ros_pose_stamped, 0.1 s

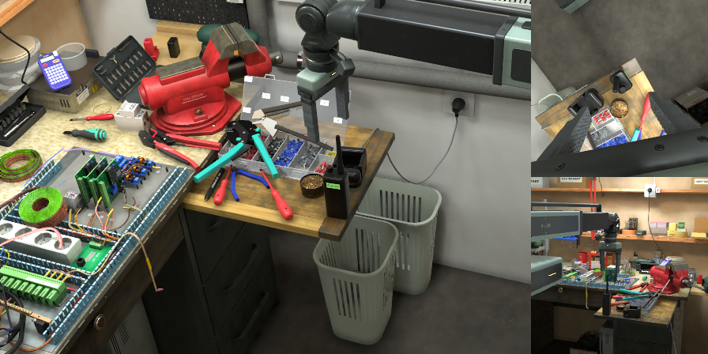R 144 750 240, 0 0 -100, -95 31 0, 85. Camera -1149 160 1255, 67 40 -62, 41 -90 -12
pose: {position: {x: 0.1435, y: 0.7500, z: 0.2400}, orientation: {x: 0.588, y: -0.809, z: 0.000, w: 0.000}}
gripper: {position: 0.0850}

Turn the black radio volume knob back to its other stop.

pose: {position: {x: 0.1435, y: 0.7500, z: 0.2121}, orientation: {x: 0.588, y: -0.809, z: 0.000, w: 0.000}}
